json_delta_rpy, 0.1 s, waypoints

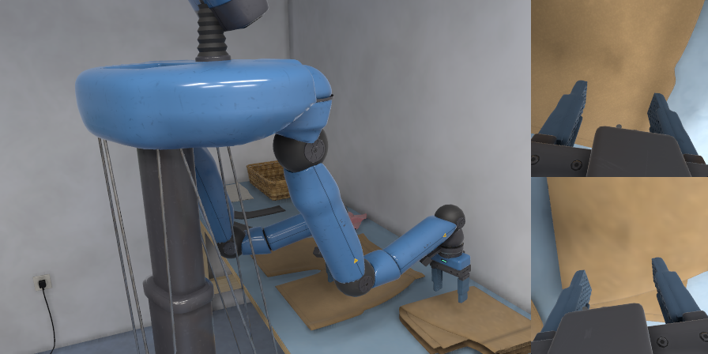R 536 -331 100, 10 -1 -99, -13 -99 0, 68. L 408 -47 74, 3 -6 -100, -15 -99 5, 68. Base. Camera -596 -883 788, 63 73 -28, 75 -66 -5

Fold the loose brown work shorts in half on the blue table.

{"right": {"position": {"x": 44.2, "y": 47.6, "z": -3.3}, "rotation": {"roll": -0.1, "pitch": -1.1, "yaw": -1.5}, "grip": 0.68}, "left": {"position": {"x": -47.3, "y": -4.8, "z": -3.9}, "rotation": {"roll": -0.4, "pitch": -0.1, "yaw": -1.4}, "grip": 0.68}, "base": {"forward": 0.8, "left": -0.1, "turn_left": 0.0}}
